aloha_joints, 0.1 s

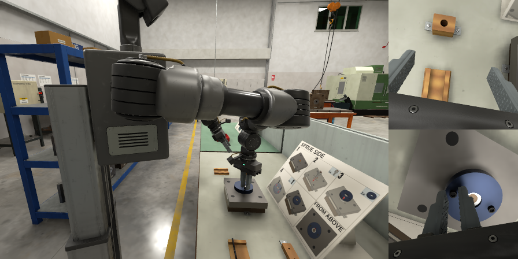R joints 83 2 -107 86 -72 -6 155, 484 -24 97, 0 0 -100, -33 94 0, 15. L joints 94 51 -121 118 -33 -30 -61, 550 264 172, 53 -24 -82, -41 -91 1, 98. Torso joints 874. Base. Camera 68 -622 515, 28 93 -23, 96 -29 0
[1.649, 0.889, -2.112, 2.059, -0.575, -0.526, -1.066, 0.89, 1.451, 0.036, -1.863, 1.506, -1.265, -0.101, 2.703, 0.14, 0.874, 0.000, 0.000, 0.000]

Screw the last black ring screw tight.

[1.649, 0.889, -2.112, 2.059, -0.575, -0.527, -1.066, 0.89, 1.461, 0.033, -1.877, 1.509, -1.252, -0.091, 2.600, 0.14, 0.874, 0.000, 0.000, 0.000]
